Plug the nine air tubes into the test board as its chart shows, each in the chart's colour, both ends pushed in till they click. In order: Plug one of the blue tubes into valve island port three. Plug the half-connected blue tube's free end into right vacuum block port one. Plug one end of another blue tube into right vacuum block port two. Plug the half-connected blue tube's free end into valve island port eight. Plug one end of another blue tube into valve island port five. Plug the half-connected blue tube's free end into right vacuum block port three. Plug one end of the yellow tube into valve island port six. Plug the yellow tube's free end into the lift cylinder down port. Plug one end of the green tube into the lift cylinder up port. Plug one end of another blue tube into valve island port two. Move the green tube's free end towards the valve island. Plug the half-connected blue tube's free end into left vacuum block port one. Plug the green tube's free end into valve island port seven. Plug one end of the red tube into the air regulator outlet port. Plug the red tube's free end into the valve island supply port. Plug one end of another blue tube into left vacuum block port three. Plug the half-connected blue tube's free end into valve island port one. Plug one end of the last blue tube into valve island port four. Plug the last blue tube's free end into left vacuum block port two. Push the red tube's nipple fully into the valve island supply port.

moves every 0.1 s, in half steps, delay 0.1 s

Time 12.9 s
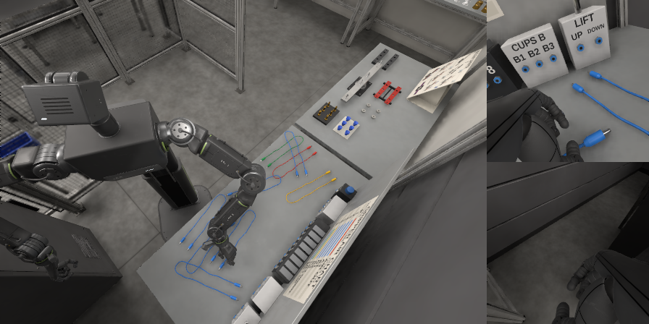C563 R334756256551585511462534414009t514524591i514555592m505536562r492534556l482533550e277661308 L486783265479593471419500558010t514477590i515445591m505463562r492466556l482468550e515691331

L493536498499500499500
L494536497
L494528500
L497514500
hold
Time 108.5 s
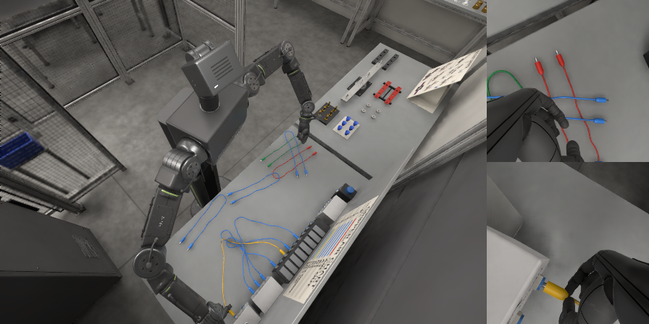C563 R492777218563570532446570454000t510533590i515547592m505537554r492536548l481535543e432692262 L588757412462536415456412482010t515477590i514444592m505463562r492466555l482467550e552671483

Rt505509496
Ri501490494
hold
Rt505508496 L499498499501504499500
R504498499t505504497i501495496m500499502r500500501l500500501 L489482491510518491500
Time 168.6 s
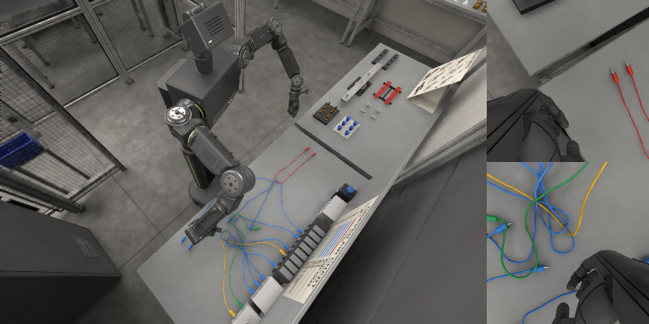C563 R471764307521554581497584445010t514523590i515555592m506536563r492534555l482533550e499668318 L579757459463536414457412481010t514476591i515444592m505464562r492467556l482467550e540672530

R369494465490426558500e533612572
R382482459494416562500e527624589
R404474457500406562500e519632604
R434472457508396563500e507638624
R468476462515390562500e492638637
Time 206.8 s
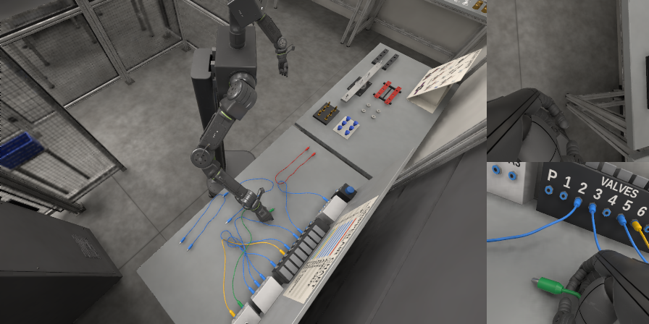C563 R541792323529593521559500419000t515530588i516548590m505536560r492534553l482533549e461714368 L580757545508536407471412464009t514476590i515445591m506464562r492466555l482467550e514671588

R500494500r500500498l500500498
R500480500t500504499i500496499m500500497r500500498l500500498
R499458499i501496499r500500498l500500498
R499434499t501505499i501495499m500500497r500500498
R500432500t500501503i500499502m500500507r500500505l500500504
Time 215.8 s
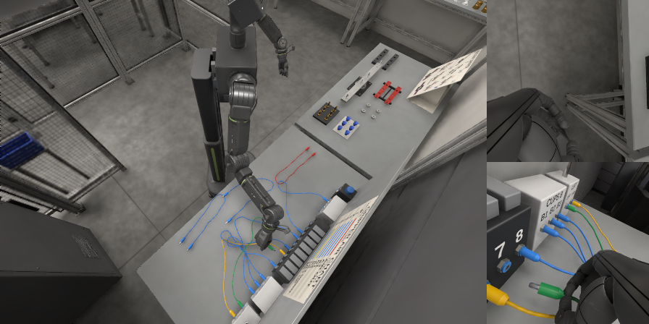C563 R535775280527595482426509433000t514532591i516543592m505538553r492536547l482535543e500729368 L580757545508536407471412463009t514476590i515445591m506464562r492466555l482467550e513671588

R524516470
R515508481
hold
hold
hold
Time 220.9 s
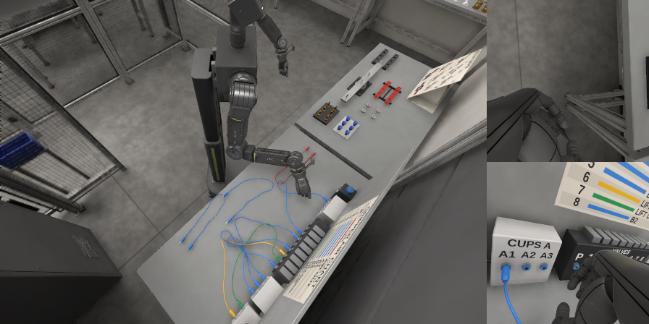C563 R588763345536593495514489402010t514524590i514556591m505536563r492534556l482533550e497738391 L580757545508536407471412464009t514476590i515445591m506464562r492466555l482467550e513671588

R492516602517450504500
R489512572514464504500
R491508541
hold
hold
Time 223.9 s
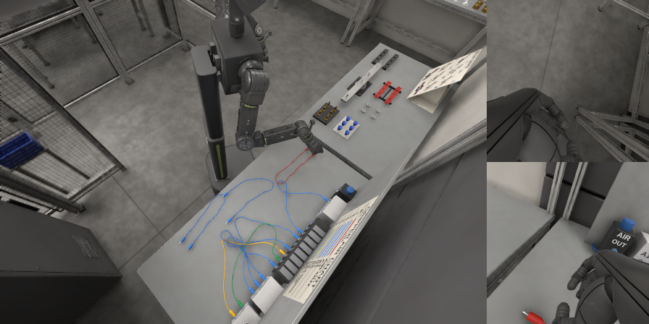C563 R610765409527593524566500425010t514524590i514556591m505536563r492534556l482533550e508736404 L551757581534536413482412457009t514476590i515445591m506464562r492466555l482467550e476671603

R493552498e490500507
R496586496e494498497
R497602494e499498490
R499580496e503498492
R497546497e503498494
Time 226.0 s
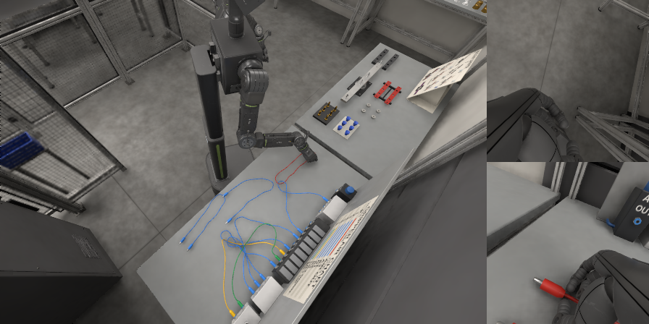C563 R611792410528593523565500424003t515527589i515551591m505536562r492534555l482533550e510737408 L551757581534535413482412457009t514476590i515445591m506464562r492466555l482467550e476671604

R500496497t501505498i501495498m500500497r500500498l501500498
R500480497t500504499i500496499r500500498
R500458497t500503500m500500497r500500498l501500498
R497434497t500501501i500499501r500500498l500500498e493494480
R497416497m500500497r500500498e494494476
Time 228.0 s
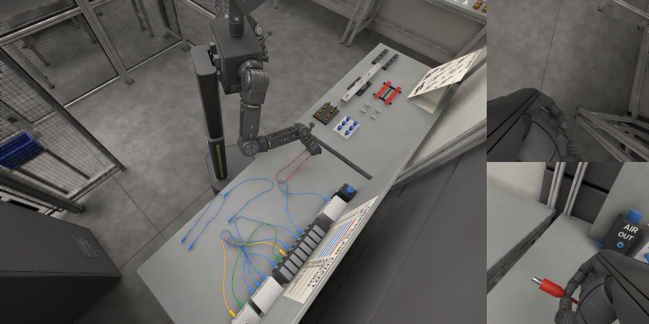C563 R612773410528593523565499424000t515532590i516545591m506537554r492535549l482535544e513731390 L551757581534535413482412457009t514476590i515445591m506464562r492466555l482467550e476671604

Rt500506497i501494497m500500499e572416400
Rt500507497r500501498e578412413
Rt501508496i502493496e582412426
Ri502492496e574420444
Rt501508496
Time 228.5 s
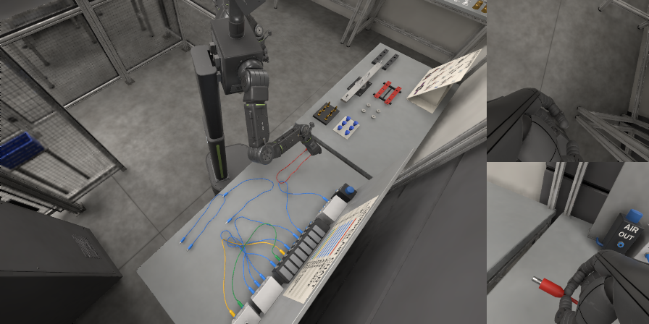C563 R612773410528593523565499424000t515532590i517545591m506537553r492536547l482535543e527715371 L551757581534536413482412457009t514476590i515445591m506464562r492466555l482467550e476671604

hold
Ri496494496
Rt498507497i495497498
Rt498504498i496498498
R499500499i498497498r500500501
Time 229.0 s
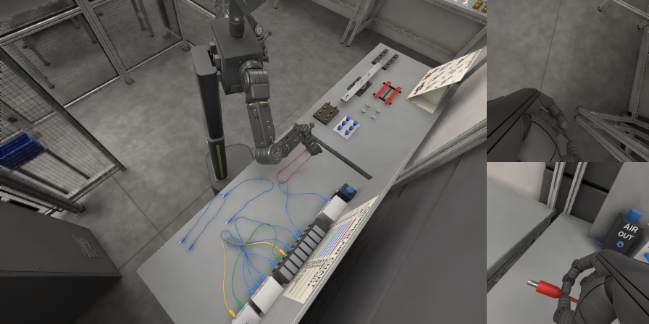C563 R612773410528593523565500424000t516532591i518544592m506537553r492536547l482535543e533708367 L551757581534536413482412457009t514476590i515445591m506464562r492466555l482467550e476671604

Rt500504498m500500501
R499496496501504501500i501496498r500499501l501500501
R498478483510522508500
R499460469518542514500m500500501e510484491
R500454449525558518500e512478486
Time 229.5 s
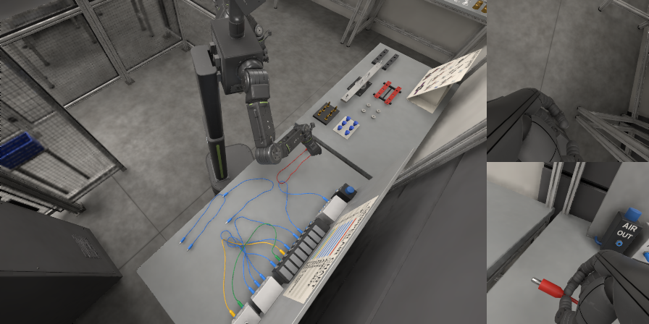C563 R612772409527593524562502422000t515532591i516545592m506537554r492535548l482535544e533708367 L551757581534536413482412457009t514476590i515445591m506464562r492466555l482467550e476671604

R502462434530566518500t501505497i501495497e517464480
R502476422535570517500t501506497i501494497m500500499l500500499e523444471
R504488415535572514500t501507496i501493496r499501499e521438470
R504498410536574510500t501508496
R504506410536574507500i501492495m500500499
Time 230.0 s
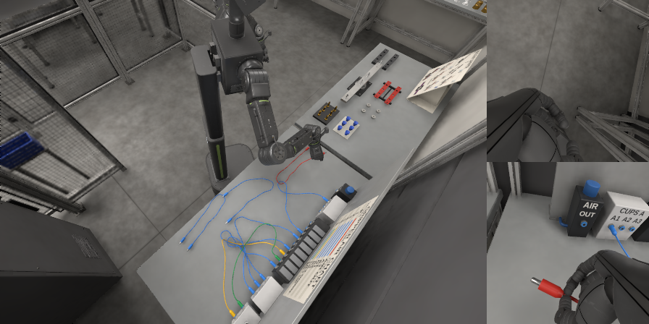C563 R612766396528591531521526406000t515532590i516545592m506537554r492535548l482535543e536699362 L551757581534536413482412457009t514476590i515445591m506464562r492466555l482467550e476671604

R506512411538574503500t501509495
R506518414538572500500
R508524417538572495500
R510528418536572492500
R514534426534570490500
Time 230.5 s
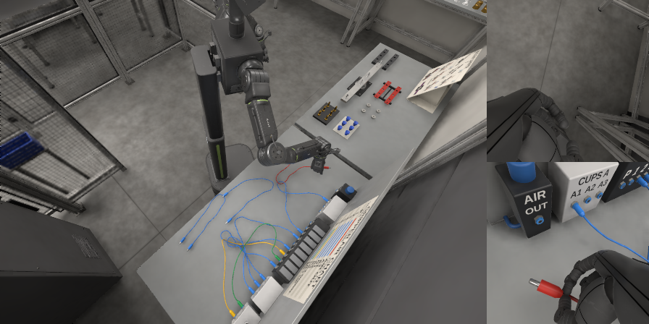C563 R614768379544582536473551418000t516532590i518544592m506537553r491536547l482535543e533697360 L551757581534536413482412457009t514476590i515445591m506464562r492466555l482467550e476671604

R517536433532566487500
R520534444525554488500
R522530453518540490500
R526526460509526492500
R526520466504514496500
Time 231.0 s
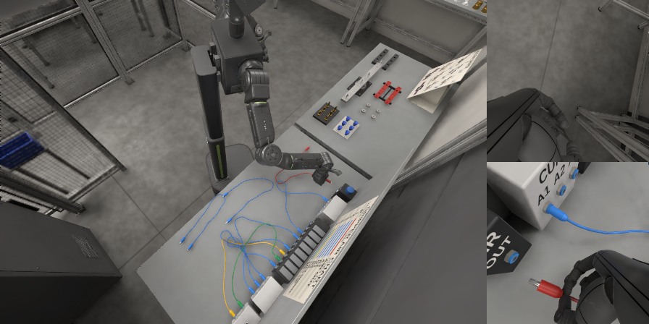C563 R619775365564571530448568448000t516532590i518544591m506537553r491536547l482535543e532705364 L551757581534536413482412457009t514476590i515445591m506464562r492466555l482467550e476671604

R520512477
R511506488
Rt500508496i499493496r500500499
Rt500505498i499496498
Rt500504498i499496498r501500500
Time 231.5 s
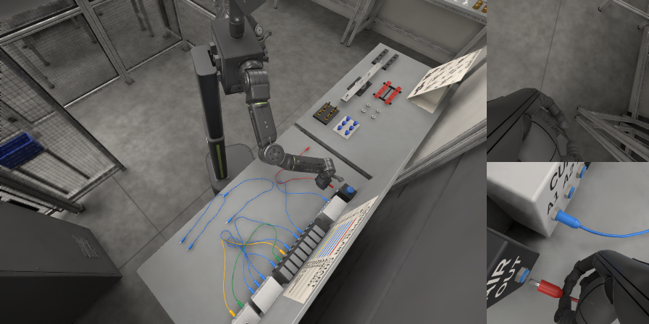C563 R623778361567569527447570453000t515532590i517544591m506537553r491536547l482535543e535708367 L551757581534536413482412457009t514476590i515445591m506464562r492466555l482467550e476671604

Rm500500501r500500501l500500501
hold
hold
R499498501m500500501
hold
hold
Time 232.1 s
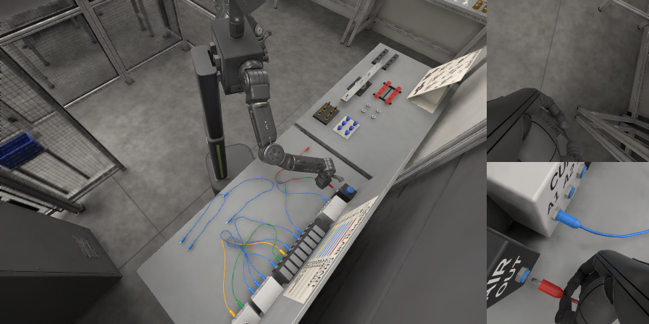C563 R623778361567569527447570453000t515532591i516545592m506537554r491536548l482535544e535708367 L551757581534536413482412457009t514476590i515445591m506464562r492466555l482467550e476671604

Rr500500501
R501498499499502499500
R502498496497502497500
R505498493
R506498492499502496500
R509498489
R511500488
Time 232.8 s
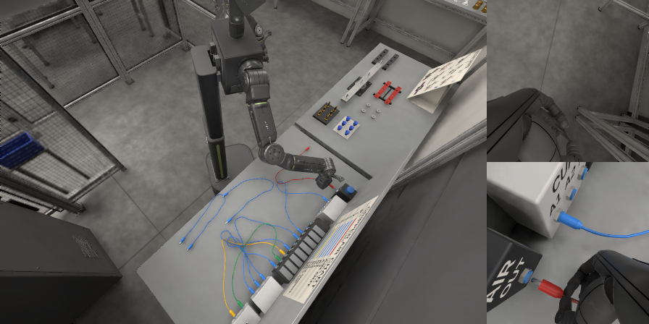C563 R624777360568568526447570453000t515532591i516545592m506537554r491536549l482535544e536708367 L551757581534536413482412457009t514476590i515445591m506464562r492466555l482467550e476671604

R513500485
R515498484
R518498481t501505497r500500499
R519500480t501506497i501494497m500500499 L500498497
Rt502507496l500500499
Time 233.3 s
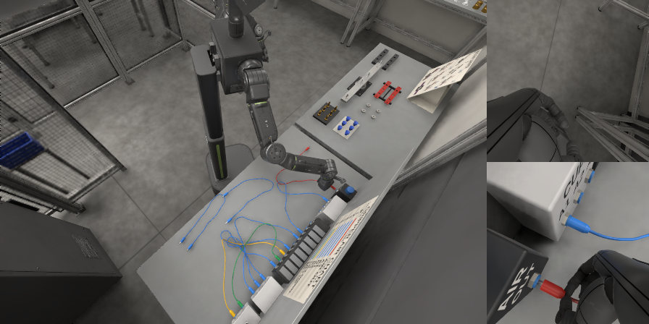C563 R626777358569568525447571453000t514532590i516545592m506537554r491536549l482535544e538708368 L551757581534535413482412457009t514476590i515445591m506464562r492466555l482467550e476671604

Rt503508496i502492495r500500499
R511500488i502491495
R512500489500500500500t505509496
Ri499490494m500501499
R507496493
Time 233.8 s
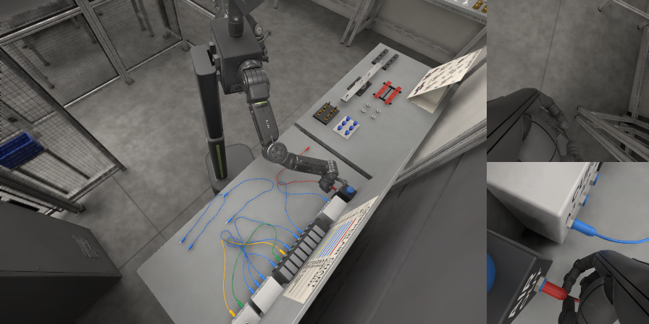C563 R627778357569568525447571453000t511533589i519546593m506537553r491536548l481535543e540709369 L551757581534536413482412457009t514476590i515445591m506464562r492466555l482467550e476671604

hold
R504496496t504506497i499491494m500500501
R501498499t504500499i498498497m500499504r500499502l500500502
R496496501t504492502i498506499m500499506r500498506l501498506
R491496505t504490503i499509500m500499505r500499504l501499504
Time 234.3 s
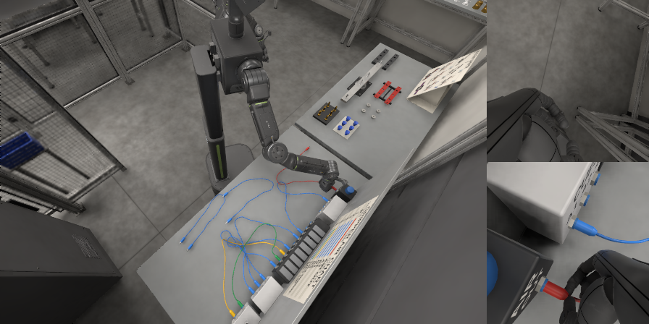C563 R628778356569568525447571453000t510533589i515546592m506538554r491535548l481535543e540708369 L551757581534536413482412457009t514476590i515445591m506464562r492466555l482467550e476671604

R484492506t504490502i499509500
R476484506t501495500i499505500m500500504r500500502l500500501
R474474504500494500500t500499499i500501500
R481464503500486497500
R499454514499474496500r500500502l500500501
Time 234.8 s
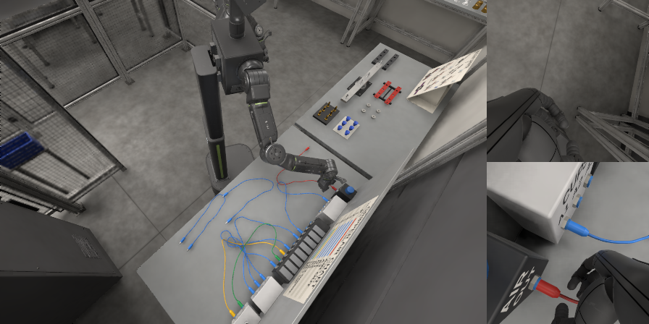C563 R625776357569568525448571452011t515523591i514556592m506537561r492534553l482533548e536707367 L551757581534536413482412457009t514476590i515445591m506464562r492466555l482467550e476671603

R520448531496456493500
R530448557495442491500l501500501
R527458583493430493500
R512470605490424492500
R494484619486422496500e505486493
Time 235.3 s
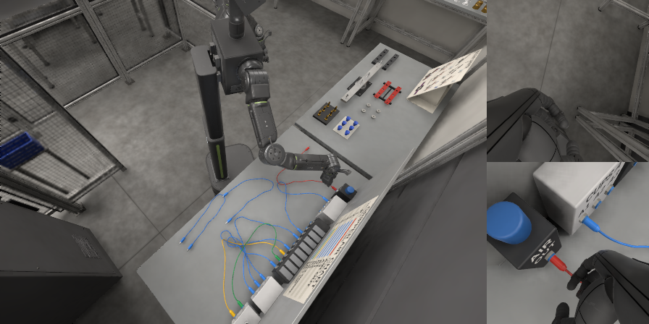C563 R628766366561566543467571437010t514524591i515556592m506537562r492534555l482533549e535702363 L551757581534536413482412457009t514476590i515445591m506464562r492466555l482467550e476671604

R477496623480422496500e503488494
R465508626475424499500
R456518621468428497500
R450526618461432495500
R444532610455436492500
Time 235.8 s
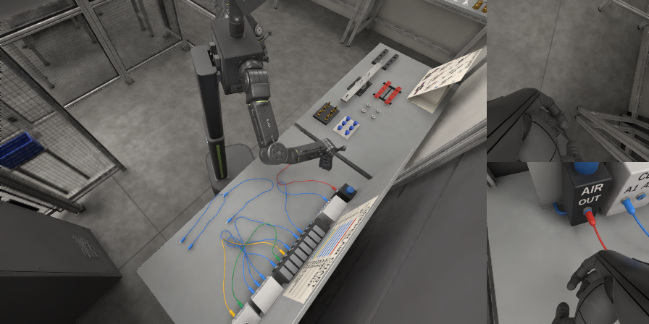C563 R623766391534574558508559420010t514524591i515556592m506537562r492534555l482533550e536701363 L551757581534536413482412457009t514476590i515445591m506464562r492466555l482467550e476671604

R438538602451440488500
R435544589449446482500
R434548579449450476500
R433550566452454474500
R435550556455458471500
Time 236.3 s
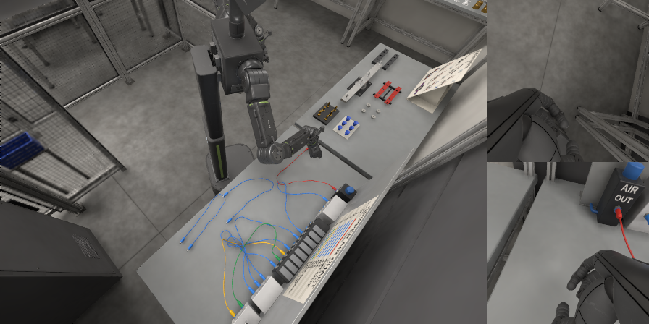C563 R611775411520590540547527416010t514524591i515556592m506537562r492534555l482533550e534708367 L551757581534536413482412457009t514476590i515445591m506464562r492466555l482467550e476671604

R445542544466466474500
R465526527e482520513
R484512512492490491500
hold
hold
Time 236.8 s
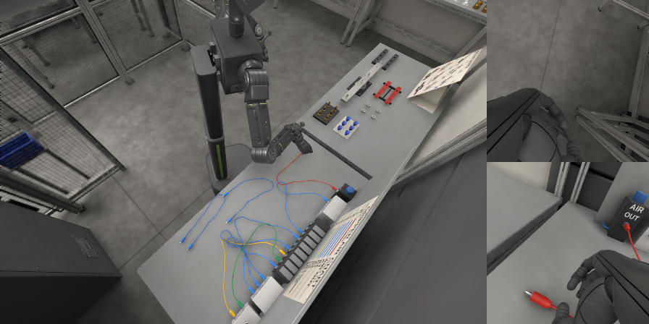C563 R602782419527593524566501425010t514524591i515556592m506537562r492534555l482533550e529715371 L551757581534536413482412457009t514476590i515445591m506464562r492466555l482467550e476671604

R497500497500500500500
R499502499t500502500i500497500
R501516501500502500500t500502499i500498499
R507532505500504500500t501505498i501495498m500500499r500500498l500500499
R508540506t500499500i500499500m499500500r500499500l500500501
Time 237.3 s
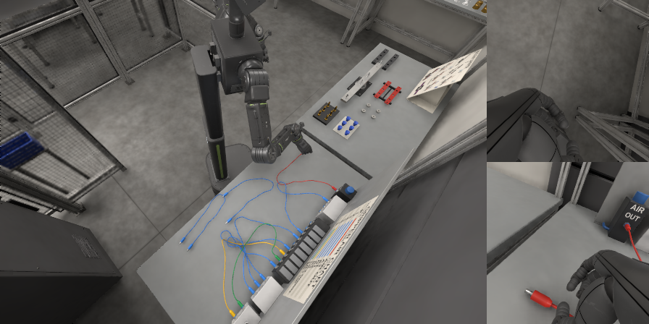C563 R602783419527593524566500425008t515525590i515554591m506537562r492534555l482533550e529715372 L551757581534536413482412457009t514476590i515445591m506464562r492466555l482467550e476671604

R507538505499504501500t500501500i500497500r500500499l500499500
R503534503t500499501i500501501m500500501r500500501l500500501
R500528500t500501500i500498500
R499520499i500501501
hold
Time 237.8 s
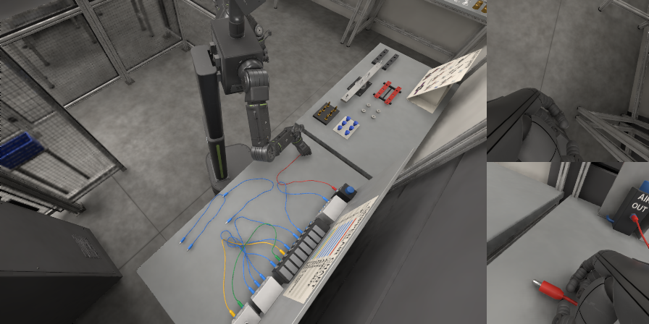C563 R603791420527594523564500423005t515526590i515552591m505537562r492534555l482533550e529720377 L551757581534536413482412457009t514476590i515445591m506464562r492466555l482467550e476671604

Rt500500501
hold
Rt499501501i500498501
Rt499504501i500496501
hold
Ri500495500
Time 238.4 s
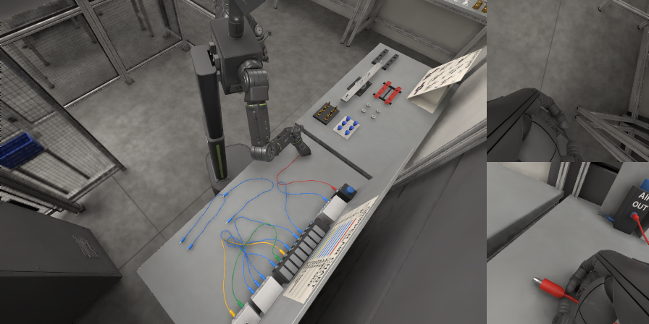C563 R603792420527594523564500423003t515528590i515550591m505537562r492534555l482533550e529720377 L551757581534536413482412457009t514476590i515445591m506464562r492466555l482467550e476671604

Rt499503500i500495500
hold
Ri501496500
Rt500503501i501496500
Ri500500501
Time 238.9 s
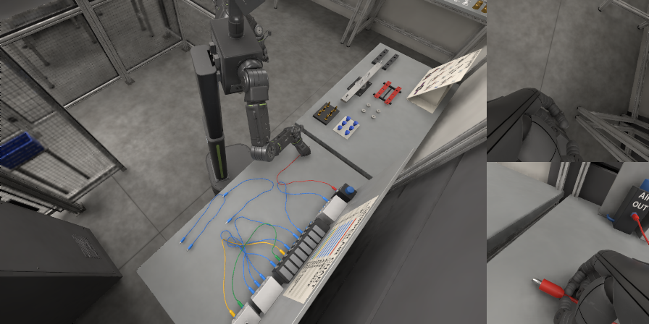C563 R603792420527594523564500423000t515531590i516545592m505537562r492534555l482533550e529720377 L551757581534536413482412457009t514476590i515445591m506464562r492466555l482467550e476671604

Rt499500500i500499500
Rt500504498i501495497m500500499r500500499l500500499
Rt500507496i501492495m500500497r500500497l500500498
R500502497t500508496i501491495l501500498
R500490497t500508496m500500497l501500498
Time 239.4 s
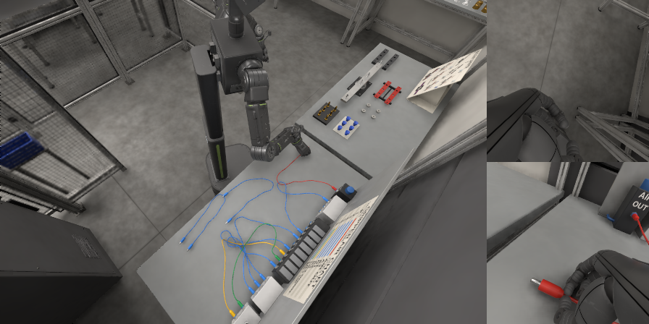C563 R603792420527594523564500423000t516532590i517544591m505537561r492534554l482533549e529720377 L551757581534536413482412457009t514476590i515445591m506464562r492466555l482467550e476671604

R500474497m500500497r500500498l501500498
R499448499t500507497i500493496r500500498e507478478
R499424499t500505498i500495497m500500497r500500498l500500498e510468469
R499410499i500496497r500500498l500500498e513462464
R499410499i500495497m500500498r500500498e513462467
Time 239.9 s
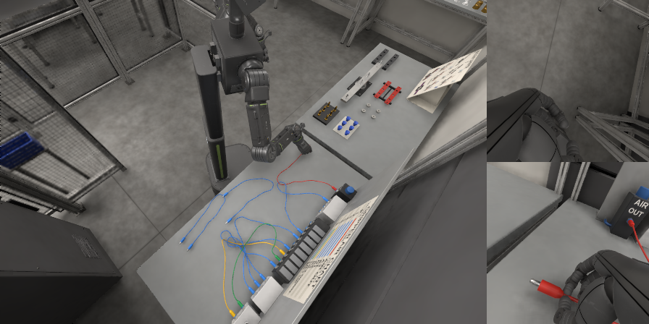C563 R603785420527594523564500423000t515531590i517543592m505537557r492534551l483533546e530718374 L551757581534536413482412457009t514476590i515445591m506464562r492466555l482467550e476671604

R497434500t500506497i500494496m500500498r500501498l500501498
Rt500507497i501493496m500500498
R499486499t501508496i502492495m500501498r500501498
Rt500505497i501495497l500501499
Rt500504498i501496498r500501499
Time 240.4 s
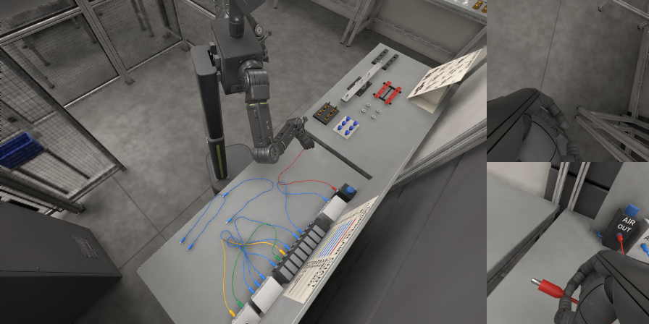C563 R603773420527594523564500423000t515532590i516543592m506537553r492534548l482534544e531713370 L551757581534536413482412457009t514476590i515445591m506464562r492466555l482467550e476671604

Rm500500501
Rr500501501l500500501
hold
R496496493501504499500m500499501
R488478465507518505500
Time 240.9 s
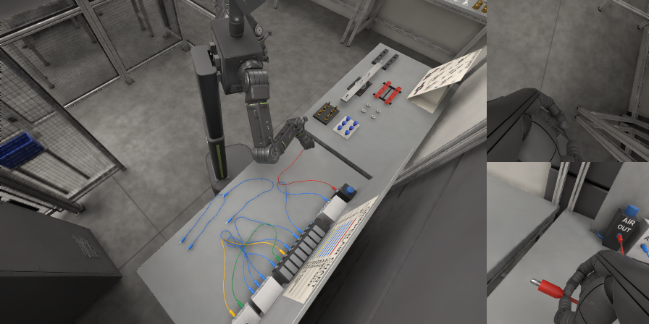C563 R603773420527594523564500423000t515531590i516544592m506538554r492536548l482535544e531712370 L551757581534536413482412457009t514476590i515445591m506464562r492466555l482467550e476671604

R475462431515534511500
R464458398521548514500
R458464382525554515500t500505498i501495497e479400432
R457476375525556513500t500506497i501494496m500501499r499500499l500500499e480390437
R457484377525554513500t500507497i501493496e479390447
